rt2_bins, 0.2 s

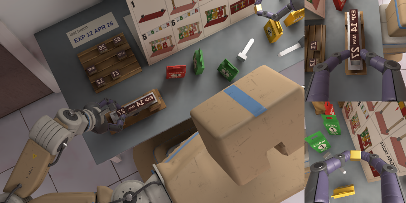R 357 -300 188, 26 70 -67, 94 -35 0, 14, tips 0 -15 145, 0 15 146. L 282 210 121, -1 -59 -81, -100 1 0, 14, tips 0 16 145, 0 -15 146. Base. Camera 64 221 1377, 16 -9 -98, -46 -89 0

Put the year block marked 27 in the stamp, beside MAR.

0 128 128 128 128 128 128 254 128 128 128 128 128 128 128 127 126 128 128 128 255 128 128 128 128 128 128 128 128 128
